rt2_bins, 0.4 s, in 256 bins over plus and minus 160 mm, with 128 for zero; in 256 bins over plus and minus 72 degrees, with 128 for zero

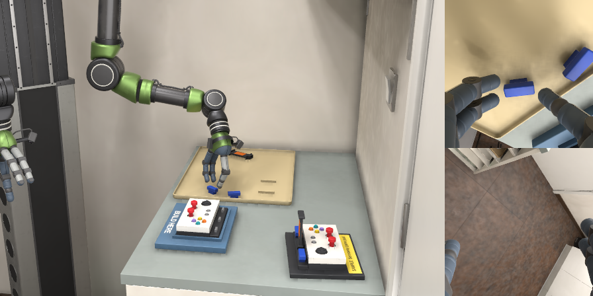R 309 -221 1003, 58 0 -82, 82 0 58, 126, tips 0 -75 146, 12 74 147, -12 74 147. L 329 376 875, -1 -17 -99, 98 -18 2, 41, tips 0 30 145, 12 -28 147, -12 -29 147. Base. Camera 1600 -653 1534, -73 61 -32, 64 77 0

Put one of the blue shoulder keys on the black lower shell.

0 128 128 128 128 128 128 0 128 128 128 128 128 128 128 128 128 128 126 117 128 128 128 171 128 128 128 128 128 128 128 128 128 128 128 128
